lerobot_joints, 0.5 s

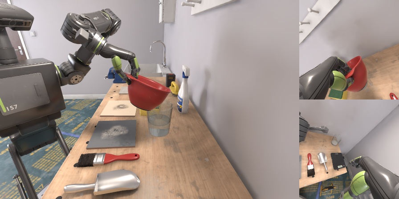R joints 150 25 -89 92 112 -100 69, 355 -57 426, 0 0 -100, 100 0 0, 96, tips 15 -12 123, 21 106 124, 4 106 125, -13 107 122, -28 104 102. L joints 150 34 -127 109 89 -101 114, 461 272 286, 16 19 -97, -48 -85 -24, 0, tips 16 -39 124, 23 -56 125, 4 -51 124, -13 -54 121, -27 -62 109. Torso joints 370. Camera 851 -41 441, -63 65 -42, 72 69 0
{"right_j1.pos": 150.1, "right_j2.pos": 25.0, "right_j3.pos": -89.1, "right_j4.pos": 92.1, "right_j5.pos": 111.5, "right_j6.pos": -99.6, "right_j7.pos": 69.1, "right_grip.pos": 100, "right_thumb_x.pos": 14.9, "right_thumb_y.pos": -12.0, "right_thumb_z.pos": 123.1, "right_index_x.pos": 21.1, "right_index_y.pos": 105.6, "right_index_z.pos": 124.2, "right_middle_x.pos": 3.9, "right_middle_y.pos": 106.3, "right_middle_z.pos": 125.3, "right_ring_x.pos": -12.6, "right_ring_y.pos": 106.7, "right_ring_z.pos": 121.6, "right_little_x.pos": -28.2, "right_little_y.pos": 104.4, "right_little_z.pos": 102.2, "left_j1.pos": 150.5, "left_j2.pos": 33.7, "left_j3.pos": -127.5, "left_j4.pos": 108.6, "left_j5.pos": 88.8, "left_j6.pos": -101.4, "left_j7.pos": 114.3, "left_grip.pos": 0, "left_thumb_x.pos": 16.2, "left_thumb_y.pos": -39.2, "left_thumb_z.pos": 123.7, "left_index_x.pos": 22.8, "left_index_y.pos": -56.4, "left_index_z.pos": 125.5, "left_middle_x.pos": 3.7, "left_middle_y.pos": -51.2, "left_middle_z.pos": 123.7, "left_ring_x.pos": -12.7, "left_ring_y.pos": -53.9, "left_ring_z.pos": 120.7, "left_little_x.pos": -26.7, "left_little_y.pos": -61.9, "left_little_z.pos": 108.9, "t1.pos": 370.4}

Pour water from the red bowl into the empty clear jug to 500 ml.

{"right_j1.pos": 150.1, "right_j2.pos": 25.1, "right_j3.pos": -89.1, "right_j4.pos": 92.3, "right_j5.pos": 111.6, "right_j6.pos": -99.6, "right_j7.pos": 69.2, "right_grip.pos": 100, "right_thumb_x.pos": 14.9, "right_thumb_y.pos": -12.0, "right_thumb_z.pos": 123.1, "right_index_x.pos": 21.1, "right_index_y.pos": 105.6, "right_index_z.pos": 124.3, "right_middle_x.pos": 3.9, "right_middle_y.pos": 106.3, "right_middle_z.pos": 125.3, "right_ring_x.pos": -12.6, "right_ring_y.pos": 106.7, "right_ring_z.pos": 121.6, "right_little_x.pos": -28.2, "right_little_y.pos": 104.3, "right_little_z.pos": 102.2, "left_j1.pos": 143.1, "left_j2.pos": 24.6, "left_j3.pos": -133.3, "left_j4.pos": 106.9, "left_j5.pos": 71.7, "left_j6.pos": -97.0, "left_j7.pos": 119.0, "left_grip.pos": 0, "left_thumb_x.pos": 16.2, "left_thumb_y.pos": -63.3, "left_thumb_z.pos": 113.7, "left_index_x.pos": 19.8, "left_index_y.pos": -40.4, "left_index_z.pos": 119.5, "left_middle_x.pos": 4.0, "left_middle_y.pos": -48.1, "left_middle_z.pos": 122.0, "left_ring_x.pos": -12.5, "left_ring_y.pos": -50.6, "left_ring_z.pos": 119.6, "left_little_x.pos": -27.1, "left_little_y.pos": -59.5, "left_little_z.pos": 108.4, "t1.pos": 370.9}
